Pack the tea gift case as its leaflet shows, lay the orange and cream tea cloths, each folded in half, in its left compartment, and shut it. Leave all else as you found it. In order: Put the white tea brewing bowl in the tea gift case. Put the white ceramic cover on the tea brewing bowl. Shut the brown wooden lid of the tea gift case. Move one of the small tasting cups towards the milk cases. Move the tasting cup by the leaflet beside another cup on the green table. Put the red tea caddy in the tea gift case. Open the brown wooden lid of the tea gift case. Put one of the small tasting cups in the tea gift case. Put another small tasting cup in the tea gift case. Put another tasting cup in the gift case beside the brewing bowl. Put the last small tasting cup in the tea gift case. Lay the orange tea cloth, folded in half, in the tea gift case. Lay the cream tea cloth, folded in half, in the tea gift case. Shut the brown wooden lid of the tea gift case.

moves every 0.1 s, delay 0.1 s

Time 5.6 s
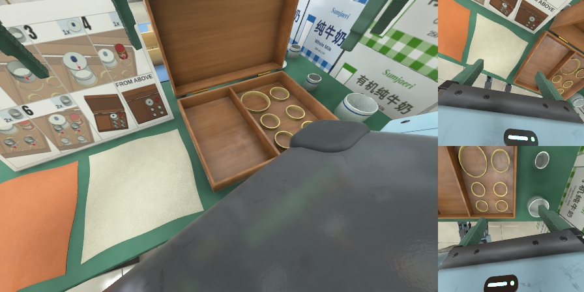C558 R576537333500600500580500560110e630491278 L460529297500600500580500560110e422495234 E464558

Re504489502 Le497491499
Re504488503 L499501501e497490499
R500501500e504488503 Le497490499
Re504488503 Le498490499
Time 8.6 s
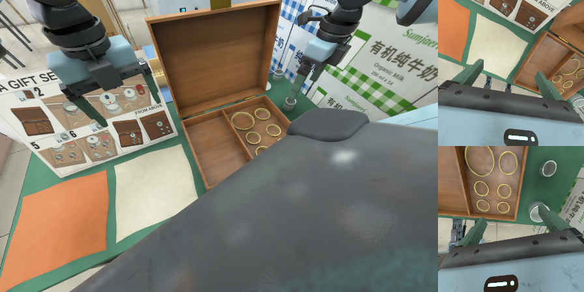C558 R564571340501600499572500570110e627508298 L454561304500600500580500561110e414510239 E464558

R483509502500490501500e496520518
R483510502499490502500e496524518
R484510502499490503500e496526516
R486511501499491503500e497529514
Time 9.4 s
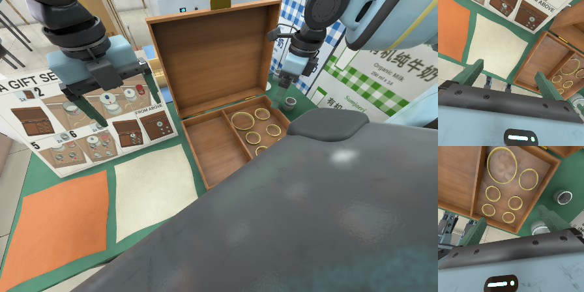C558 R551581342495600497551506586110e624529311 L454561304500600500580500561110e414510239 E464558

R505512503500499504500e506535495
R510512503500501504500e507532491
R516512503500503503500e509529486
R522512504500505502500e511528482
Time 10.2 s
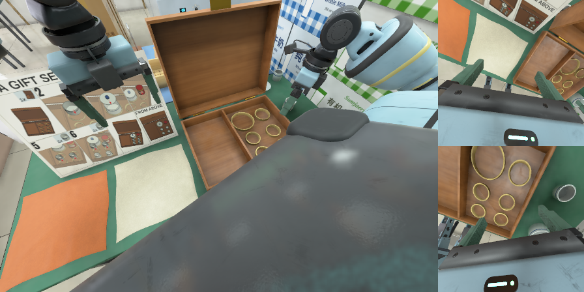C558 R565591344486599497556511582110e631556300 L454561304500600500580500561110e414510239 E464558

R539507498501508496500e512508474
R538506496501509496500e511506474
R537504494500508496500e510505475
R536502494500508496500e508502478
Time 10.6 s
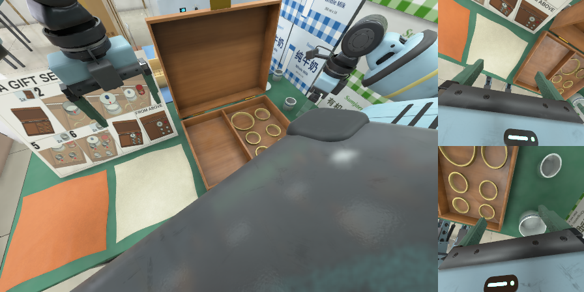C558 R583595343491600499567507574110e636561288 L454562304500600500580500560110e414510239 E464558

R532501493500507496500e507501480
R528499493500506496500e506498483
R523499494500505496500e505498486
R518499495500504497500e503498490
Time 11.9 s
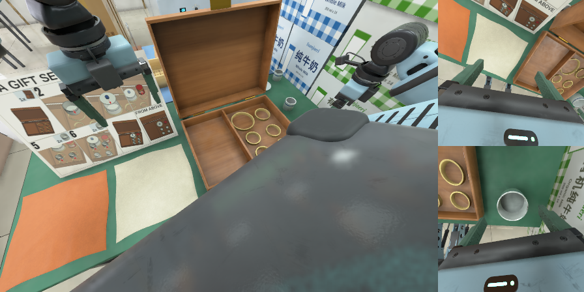C558 R604597338499600502578500563110e641560274 L454561304500600500580500561110e414510239 E464558

R500516500499500500500
R501516500498500499500
R500515500499500499500
R500510499499500499500
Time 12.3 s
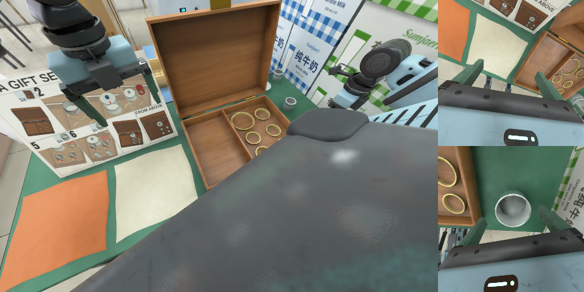C558 R604605338499600501577500563110e642559273 L454561304500600500580500561110e414510239 E464558

hold
hold
hold
R504504501
R507509502500500500494
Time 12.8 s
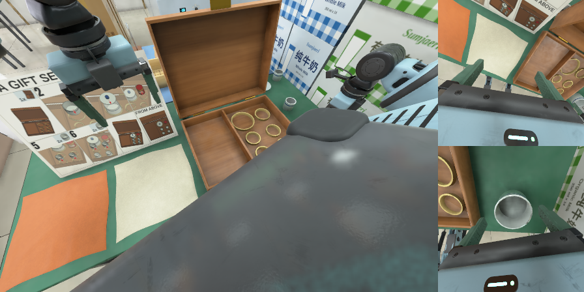C558 R604606338500600500577500563110e642559273 L454561304500600500580500561110e414510239 E464558

R506513501
R502515500500500500494
R500512500
R499507501500500500494
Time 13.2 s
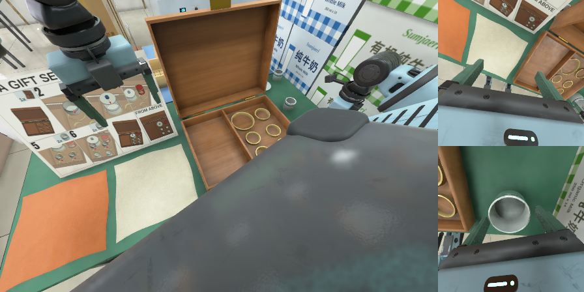C558 R606612338500600500577500563098e642560272 L454561304500600500580500561110e414510239 E464558

hold
R500500500500500500494
hold
R500500500500500500494
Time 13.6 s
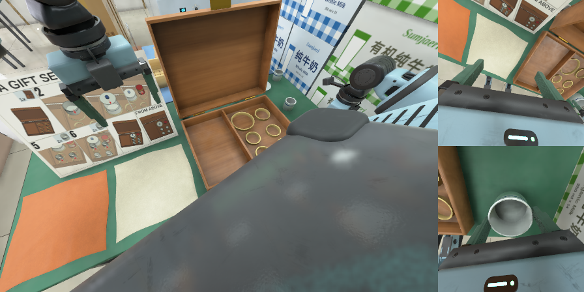C558 R606613339500600500577500563087e642560272 L454561304500600500580500561110e414510239 E464558

hold
R500498500
R500489500
R496478500500499500494
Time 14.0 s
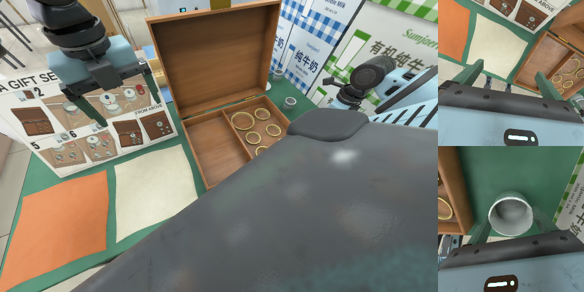C558 R606613338500600500577500563085e642560272 L454561304500600500580500561110e414510239 E464558

R484473503500498500500
R471472505500496500500
R461476507500496500500
R454481507500496500500
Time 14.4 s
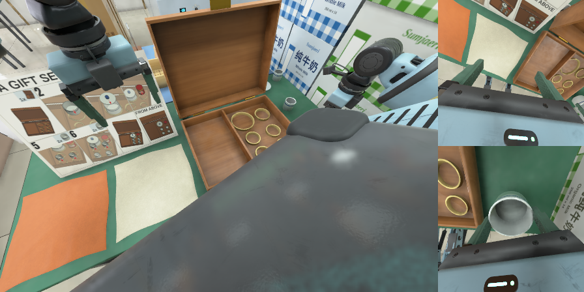C558 R601604339500600500576500565084e641558278 L454561304500600500580500561110e414510239 E464558

R451487507500496500500
R450491507500495500500
R450495506500495500500
R450498506500495500500
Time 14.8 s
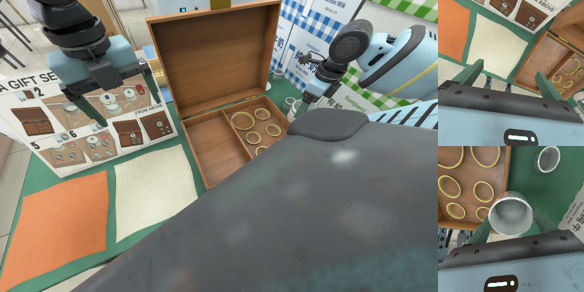C558 R578596343501600500571500571084e635550295 L454561304500600500580500561110e414510239 E464558

R450501505500496501500
R450503505500496501500
R450504505499496500500
R450505506499496500500e460476536
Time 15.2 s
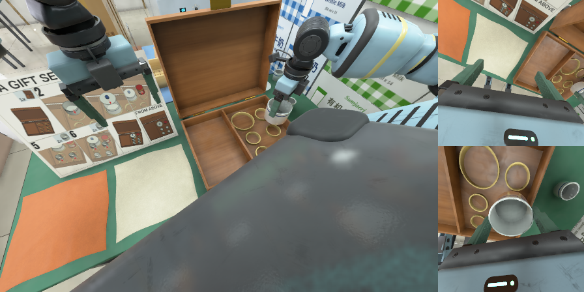C558 R555597346500600500566499575084e623538312 L454561304500600500580500561110e414510239 E464558

R451507506500496501500
R453510505500496501500
R465514505500496501500
R479516503500497500500
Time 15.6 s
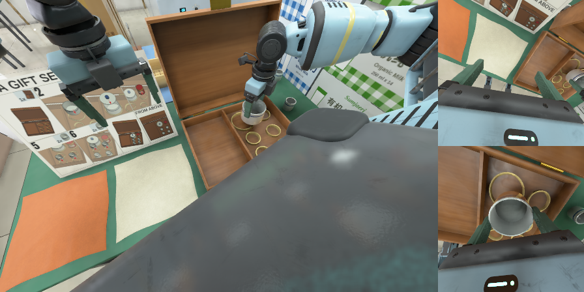C558 R534600348500600500561500579084e605529326 L454561304500600500580500561110e414510239 E464558

R492511501
R498503500
hold
hold
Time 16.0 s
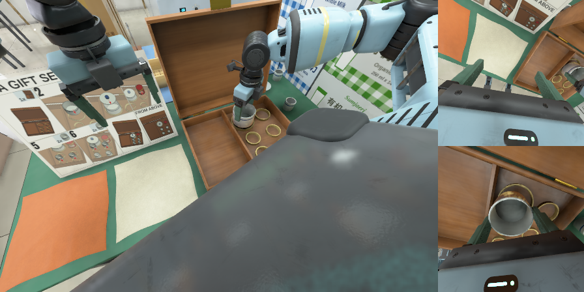C558 R528604349501600500559500581084e598528329 L454561304500600500580500561110e414510239 E464558

R503504506
R505508511
R504512508
R501513502
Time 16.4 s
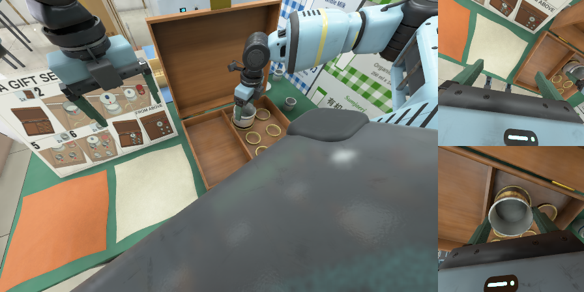C558 R529606351501600500559500581084e598529329 L454561304500600500580500561110e414510239 E464558

R500510500
R500506500
R500503499500499501500
hold
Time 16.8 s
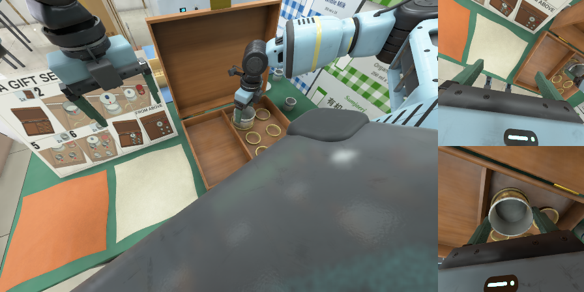C558 R530611352501600500559500581084e598530330 L454561304500600500580500561110e414510239 E464558

R500500500500500500500
hold
R500500500500500500514
hold
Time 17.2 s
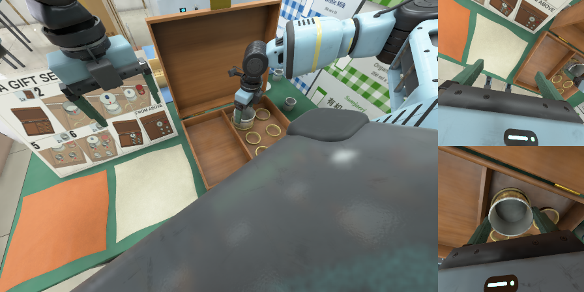C558 R529611352500600500558500581084e598530330 L454561304500600500580500561110e414510239 E464558

hold
hold
R500498500
R500488500
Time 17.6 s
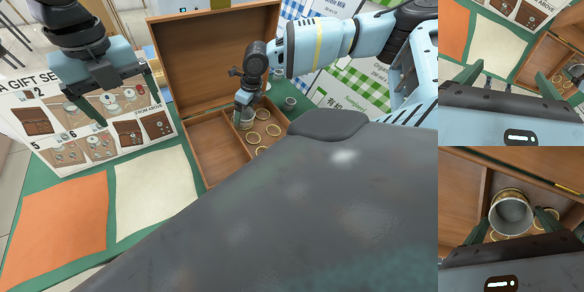C558 R530611352500600500558500581098e598530330 L454561304500600500580500561110e414510239 E464558

R502477502501500501500e507498496
R511477510502499503500
R521483519503498505494
R530491528504497506500
